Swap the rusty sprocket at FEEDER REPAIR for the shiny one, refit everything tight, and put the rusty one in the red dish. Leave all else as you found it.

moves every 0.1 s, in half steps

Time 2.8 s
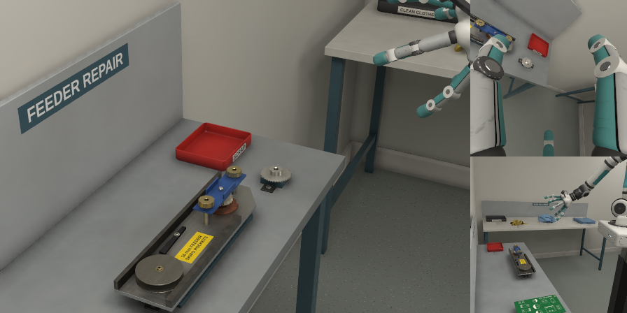C531 R572602503441555560576512563158t500410647i585472647m553573647r447573647l415472647e615499392

hold
B503498500
B512493500
R500500503 B524487499
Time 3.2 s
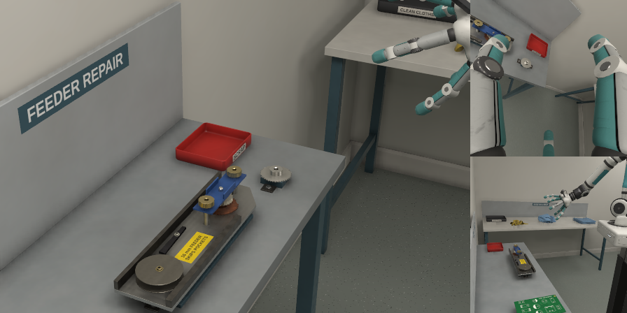C531 R572602506441554560576512563158t500410647i585472647m553573647r447573647l415472647e615499394

B535481499
B543476499
B547473499
B547474499
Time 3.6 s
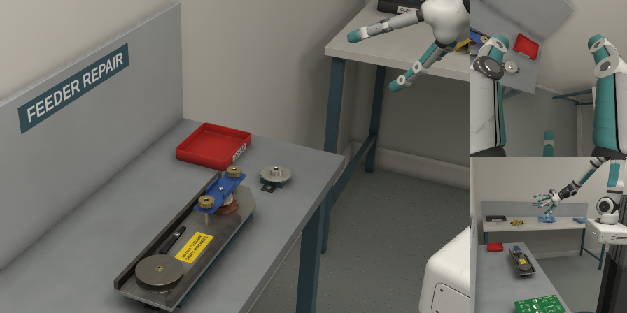C531 R565602528442555560577512563158t500410647i585472647m553573647r447573647l415472647e609499413

B543476499
B537479499
B528484499
B517491499
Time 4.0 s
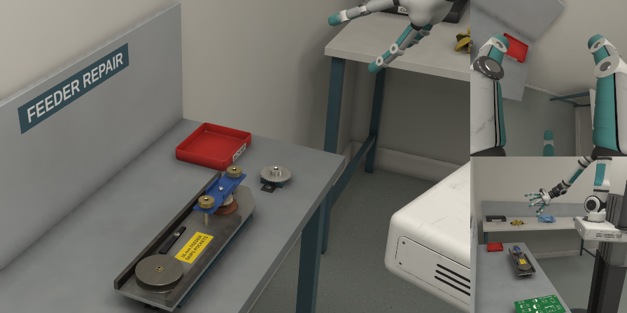C531 R560603545442555560577512563158t500410647i585472647m553573647r447573647l415472647e603499431

hold
hold
hold
hold
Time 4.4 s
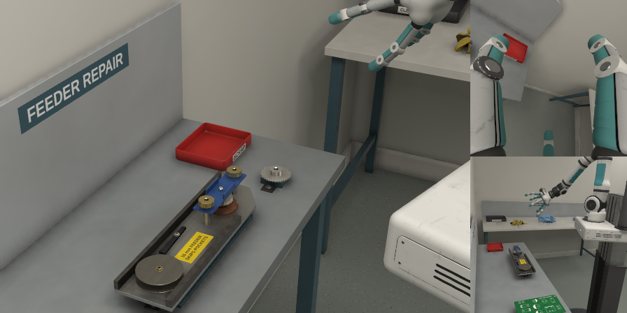C531 R561602544442554560577512563158t500410647i585472647m553573647r447573647l415472647e602499432

hold
hold
R501500501
hold
hold
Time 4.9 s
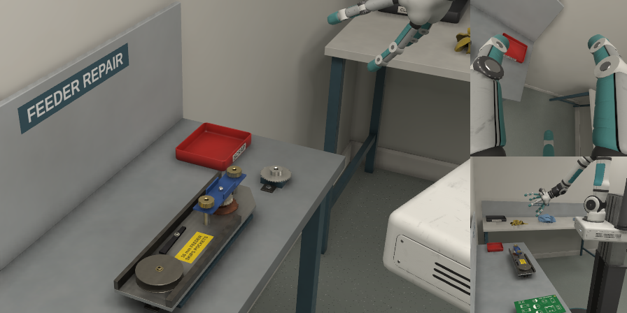C531 R560602545442555560577512563158t500410647i585472647m553573647r447573647l415472647e602499433

R497502497500496497500t500502500i498501500m499498500r501498500l502501500
R491506495500492494500t500506500i494502500m497495500r503495500l506502500
R481512488501486490500t500509500i492503500m495493500r505493500l508503500
R473518483502480486500t500510500i491503500m494492500r506492500l510503500
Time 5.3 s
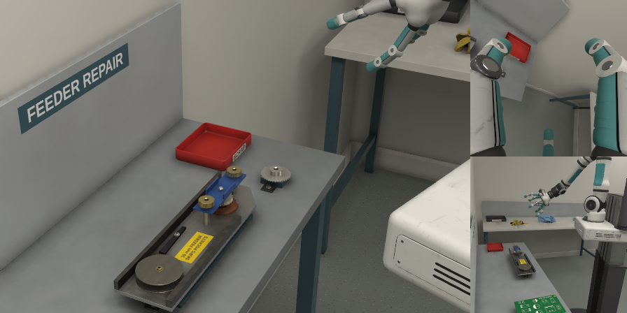C531 R558604543441557557573509567152t500416647i580474647m550568647r450568647l420474647e602499433

R465524476502472480500t500509500i490503500m494492500r506492500l510503500
R459530473503466476500t500507500i490503500m494491500r506491500l510503500
R458532469506462473500t500506500i490503500m494491500r506491500l510503500
R459532467508458471500t500505500i490503500m493491500r507491500l510503500
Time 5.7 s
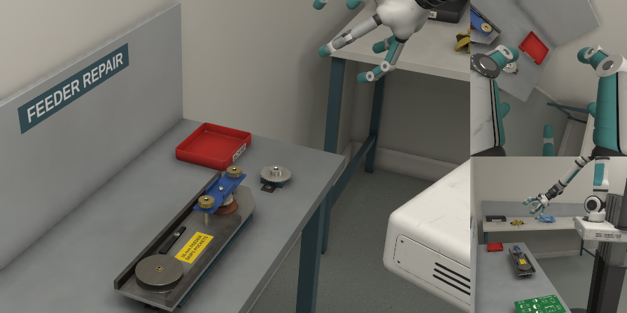C531 R549611537439566545555494583128t500426647i568478647m542557647r458557647l432478647e602499437

R461530466508458471500t500506500i490503500m493491500r507491500l510503500
R463532466508458471500t500507500i490503500m493491500r507491500l510504500
R465532467510456471500t500508500i490504500m493491500r507491500l511504500
R466528469512454473500t500508500i489504500m493491500r507491500l511504500
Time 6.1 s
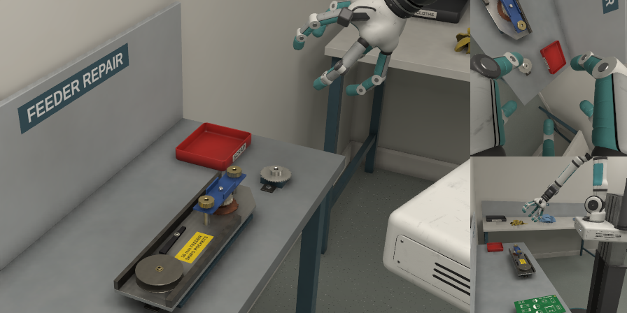C531 R541618529443576530523479595105t500435647i556482647m534547647r466547647l444482647e600499441

R471528470512456473500t500509500i489504500m493491500r507491500l511503500
R472526471513456474500t500509500i489503500m493491500r507491500l511503500
R474524473515456475500t500509500i489503500m494491500r506491500l511503500
R474522475513454477500t500509500i495502500m497495500r503495500l505502500
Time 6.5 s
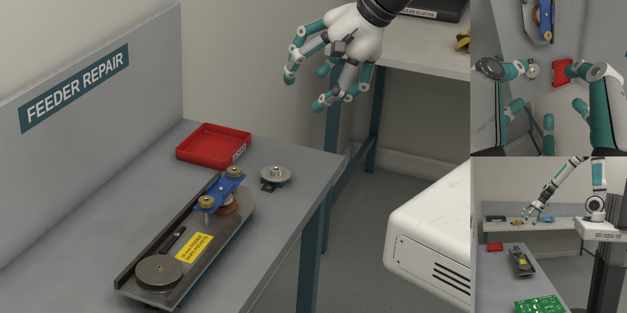C531 R535624522450584521485468593080t500445647i544486647m526536647r474536647l457486647e598499445

R475520477515454478500t500510500i495502500m498496500r502496500l504502500
R475520480518454478500t500511500
R472518480519454480500t500504499i492502498m495494498r505494498l508503498
R472516480518456481500t500513496i479507493m487483493r513483493l521506493
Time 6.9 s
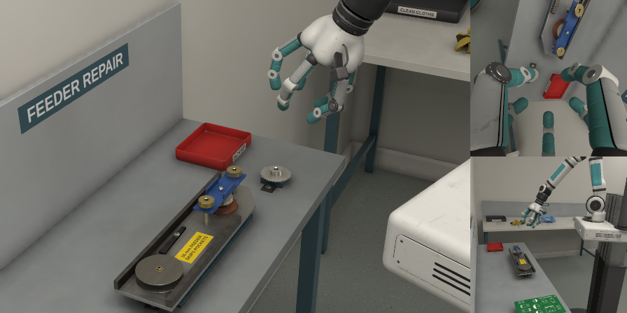C531 R529629517459590516448462577066t500457647i538488647m524532647r476532647l462488647e594500448

R473514483518456481500t500503500i501500500m500501500r500501500l500499500
R471514484519454482500i506498502
R470514483519452482500l489497503
R467510483519454485500i505498501
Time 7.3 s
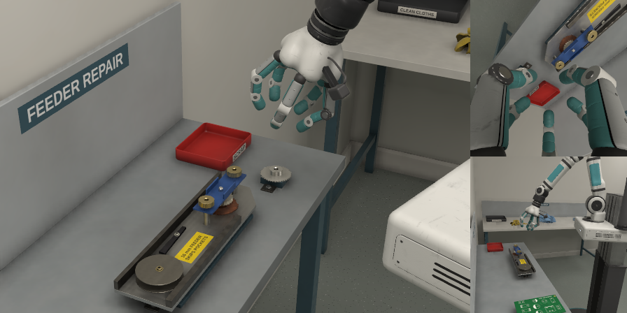C531 R522633513466593516421462548062t500460647i537488647m523531646r477531646l464488646e590501450

R464508483519454485500
R464508483521454487500
R464508483519454488500
R465506481518456489500
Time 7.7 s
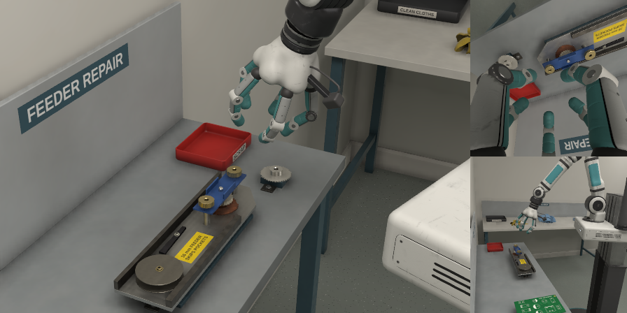C531 R514635509469593519406467511064t500460647i538487647m524533647r476533647l462488646e585502451

R467504483517462491500
R471502484514468494500
R478502488510474495500
R484502491508480497500
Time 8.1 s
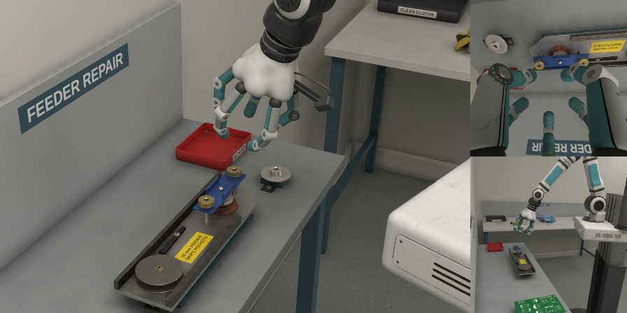C531 R507636506470593521405473484064t500460647i539487647m524533647r476533647l462488646e582503451

R490500493507486498500
R494498495504492498500
hold
hold
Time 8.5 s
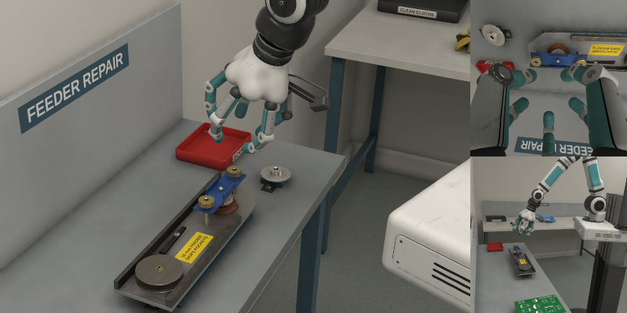C531 R505636505469592523406475476064t500460647i539487647m524533647r476533647l462488646e581503451

hold
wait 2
R506498500
R507496501
hold
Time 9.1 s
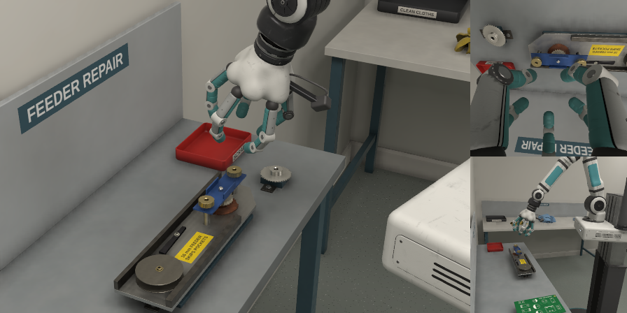C531 R505636505469592522406475476064t500460647i539487647m524533647r476533647l462488646e581503451

hold
hold
R502502504489526503500t500504500i496501500m498497500r502497500l503501500
R500508508479552505500t500508500i493502500m496494500r504494500l506502500
R499512513475564504500t500506500i490503500m494492500r506492500l509503500
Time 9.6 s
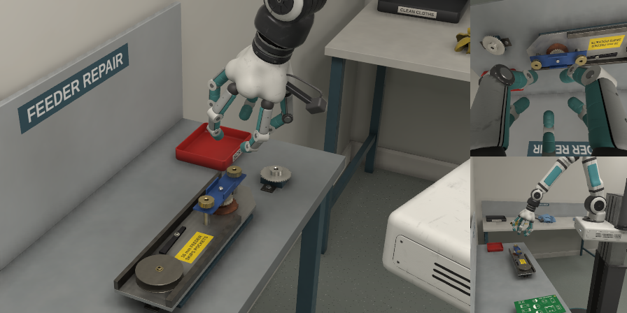C531 R505637506472594521404472496059t500464647i536488647m522531647r478531647l464489647e579504452

R499516516475568504500t500506500i495502500m497496500r503496500l505501500
R498520520475572504500t500505500i495502500m497496500r503496500l505501500
R498524523475578504500t500504498i495502498m497496498r503496498l505501498
R498530526476582502500t500512495i483506493m490486493r510486493l516505493
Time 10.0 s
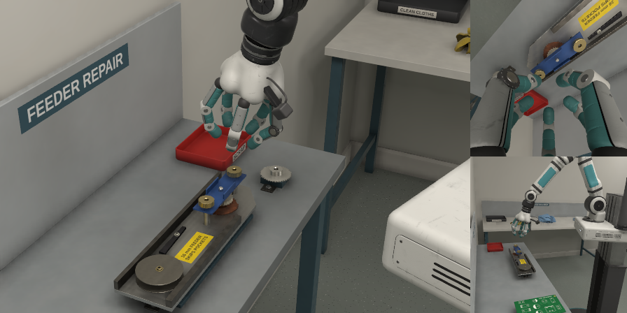C531 R504642510480597515418475552044t500470647i529491647m518525646r482525646l471490646e573507458

R499532524476584499500t500501500i499500500m499499500r501499500l502501500
R499532521479586499500t500504499i495502498m497496498r503496498l504502498
R498532520480586498500t500495503i507497504m504506504r496506504l493498504
R499532516483582498500i505498502m503504502r497504502
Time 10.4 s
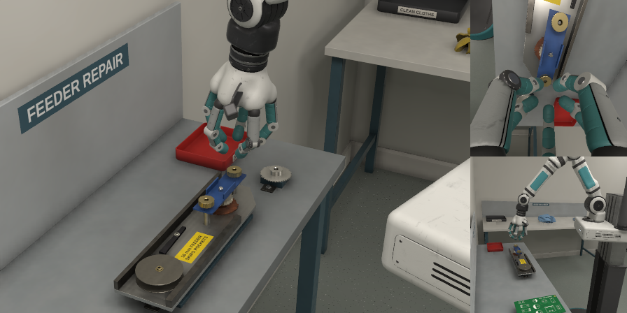C531 R504649515489599509467488594033t500475645i522493644m514520644r486520644l477493644e565513465

R500530511484580496500
R502526507489576495500
R500522506490572493500t500499500
R500520503491564495500
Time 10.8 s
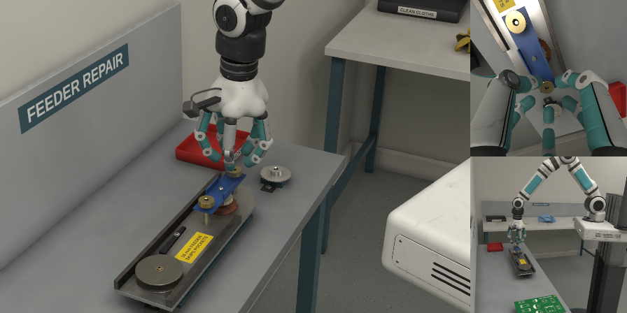C531 R503656516497600503523498597042t500471647i527491647m517524646r483524646l472491647e559518471

R501518501493552496500
R504518501497530497500
R504516501
R503510500
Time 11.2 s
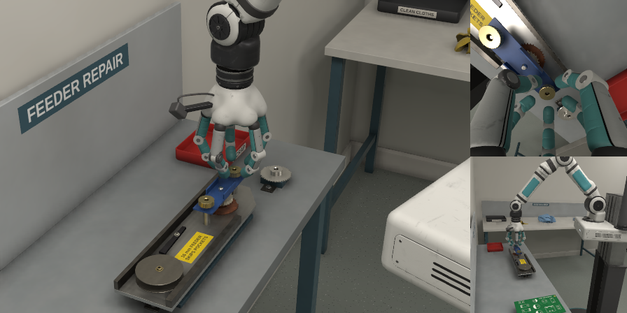C531 R503660517500600500547500588042t500471647i528491647m517524646r483524646l472491647e557521473

hold
hold
hold
R504500498t500504500i497501500m498497500r502497500l504501500
R504502498500498500500t500505500i495502500m497496500r503496500l505502500
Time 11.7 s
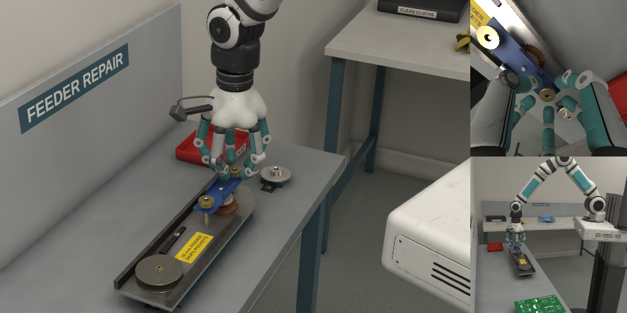C531 R503661516500600500546500589039t500473647i526491647m516523646r484523646l474491647e556522473

R504504498500496500500t500505500l505502500
R506504500499496501500t500505500i495502500m497496500r503496500l506502500
R507504498499496501500t500505500i495502500m497496500r503496500l505502500
R506504500500496500500t500505500i495502500m497496500r503496500l506502500
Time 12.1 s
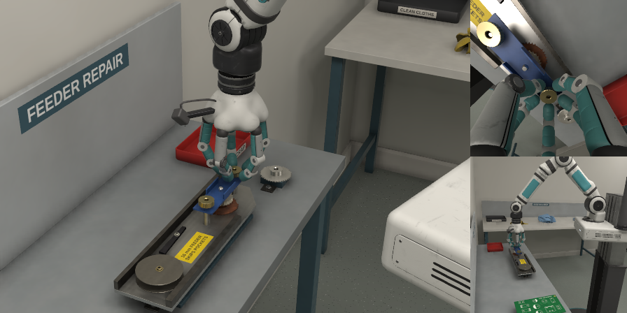C531 R504662516500600500544500590027t500479647i521493647m513518647r487518647l480494647e556522474

R504502498500490500500t500505500i495502500m497496500r503496500l506502500
R503498500500480500500t500501500i495502500m497496500r503496500l506502500
R503498500500448500500i499500500m500499500r503496500l501500499
R503500500500416500500t500504498i495501498m498496498r502497498l507502497
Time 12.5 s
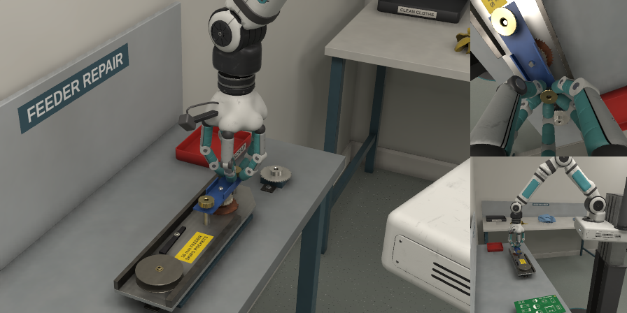C531 R504662516500600500516500599022t500481647i519496648m511516647r489515648l482494648e556522474

R503500500500402500500t500511495i487502493m494490493r508491493l513505492
R503500500500400500500t500515492i480505488m489484488r512485488l521507487
R503498500500400500500t500515491i477505486m487482487r513483487l522509485
R501498501500400500500t500514492l521513485
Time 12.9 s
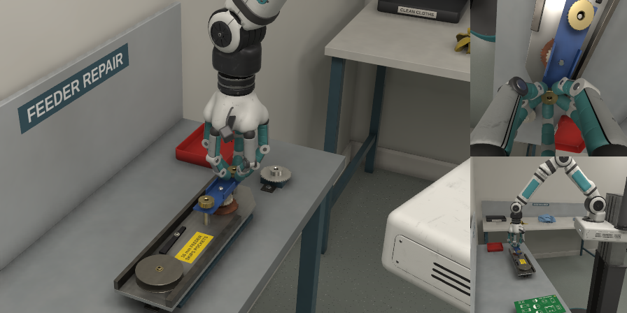C531 R504662516500600500444500583019t500484646i518497646m510515646r488513646l486492646e556522474

R503498500500400500500l518514487
R503498500501400501500i478503487r514485487l517514487
R503498500499400501500m489482487l517514487
R501498499500400500500
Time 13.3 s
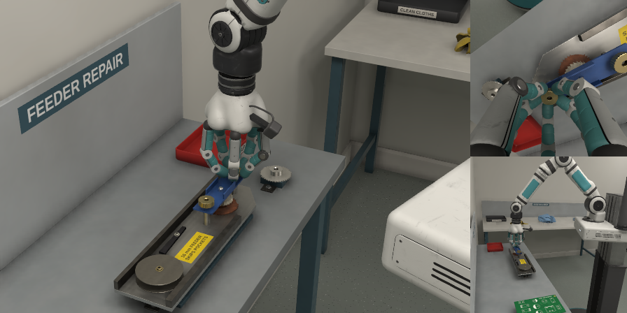C531 R504662516500600500403500523019t500484646i517497646m510515646r489514646l486493646e556522474

R501498499500400500500
R501496499500398500500m488482488r514485488l518514487
R501498499500398500500
R503498497500400500500l517515487
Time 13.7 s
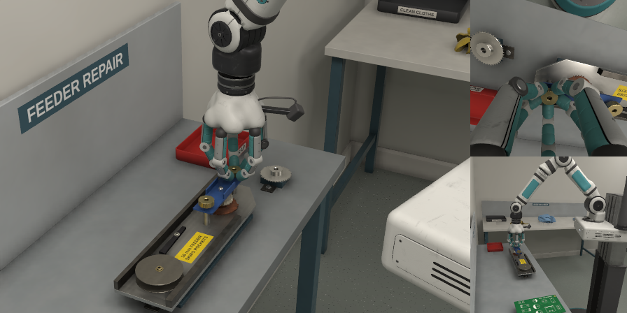C531 R504662516500600500414500449019t500484646i517497646m511515646r489514646l485494646e556522474

R503496497500400500500
R503498497500400500500
R503498497500400500500
R504498496500400500500
